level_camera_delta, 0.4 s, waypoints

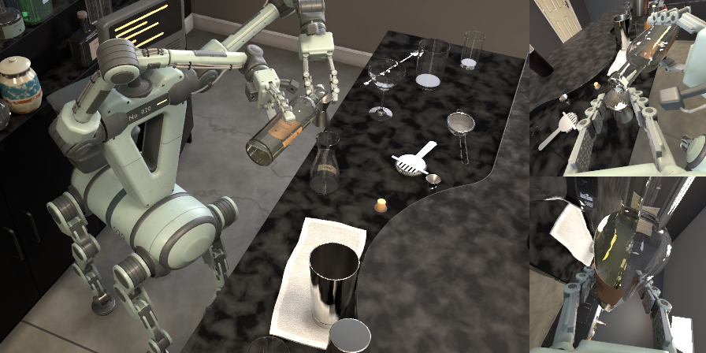R 49 902 1200, 34 16 -93, 8 -99 -15, 67. L 144 916 1348, 11 54 -83, -99 1 -12, 42. Camera 1119, 0 66 75, 100 0 0

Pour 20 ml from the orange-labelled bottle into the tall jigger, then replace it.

R499498500500500500490 L499499500500500500490
